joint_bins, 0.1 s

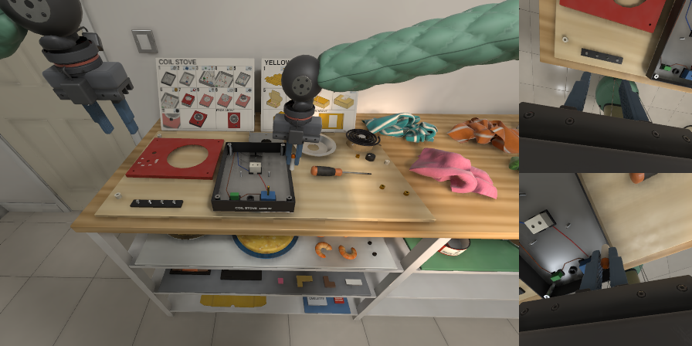R joints 121 38 -114 125 108 -74 90, 594 -80 132, 0 -1 -100, -18 -98 1, 12. L joints 105 69 -76 134 106 -103 67, 528 302 263, 14 0 -99, 0 -100 0, 43. Torso joints 588. Base. Camera 145 3 475, 75 1 -66, 2 -100 0

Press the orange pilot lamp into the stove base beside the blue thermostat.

128 119 131 129 129 131 137 0 128 128 128 128 128 128 128 99 128 128 128 128
